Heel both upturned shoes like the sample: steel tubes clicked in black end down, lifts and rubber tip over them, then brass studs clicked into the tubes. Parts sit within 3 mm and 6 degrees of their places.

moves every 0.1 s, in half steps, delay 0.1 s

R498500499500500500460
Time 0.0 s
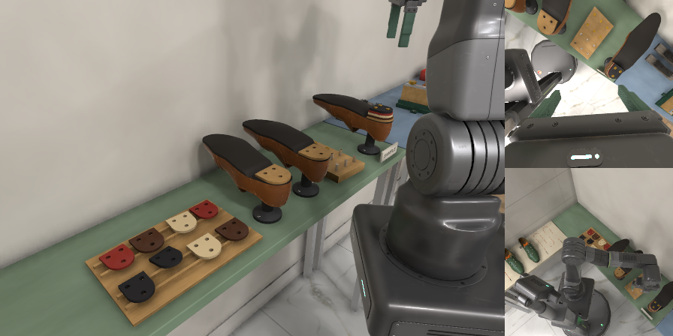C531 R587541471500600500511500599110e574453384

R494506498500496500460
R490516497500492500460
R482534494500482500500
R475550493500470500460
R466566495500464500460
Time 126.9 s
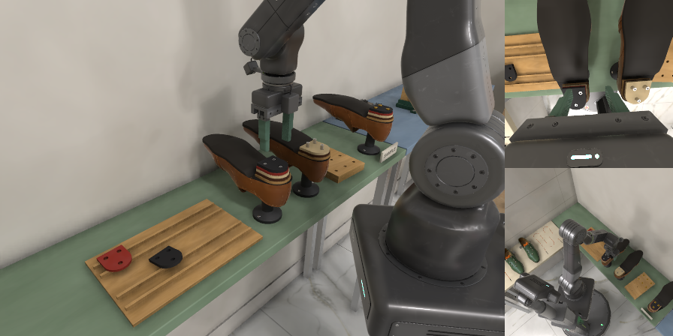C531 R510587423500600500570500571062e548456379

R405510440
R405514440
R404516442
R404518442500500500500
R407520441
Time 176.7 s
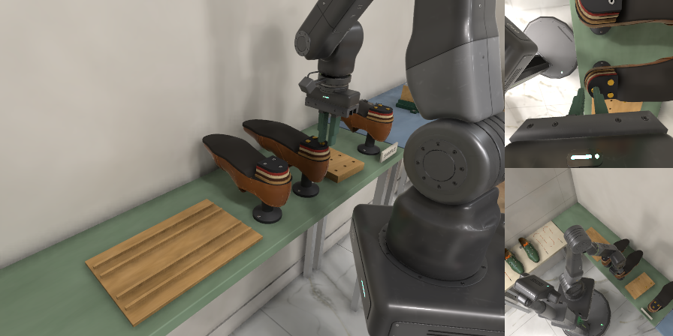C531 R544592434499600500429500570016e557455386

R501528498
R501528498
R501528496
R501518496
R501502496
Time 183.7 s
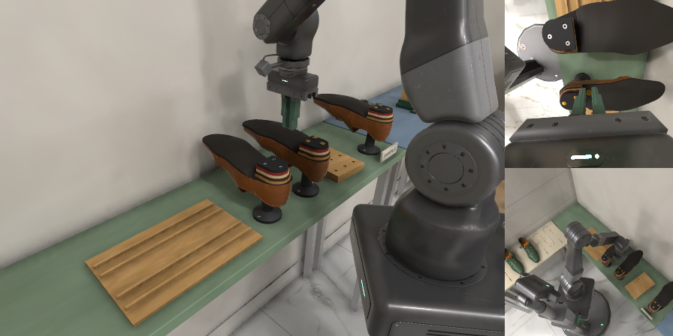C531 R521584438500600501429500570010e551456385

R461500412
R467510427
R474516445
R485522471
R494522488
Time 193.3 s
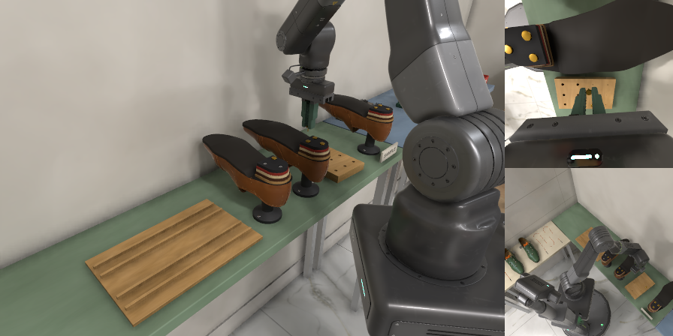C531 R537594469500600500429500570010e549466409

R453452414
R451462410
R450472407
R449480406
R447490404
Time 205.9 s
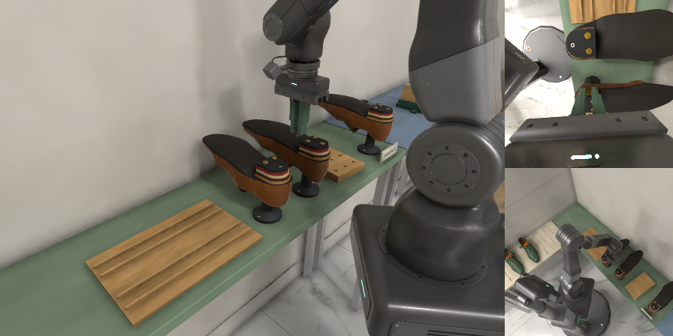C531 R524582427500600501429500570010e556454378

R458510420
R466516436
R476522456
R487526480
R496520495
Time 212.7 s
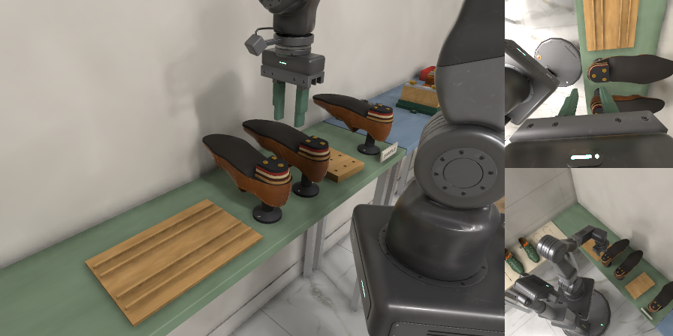C531 R518566407500600500429500570040e573450360

hold
hold
hold
hold
hold
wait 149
done
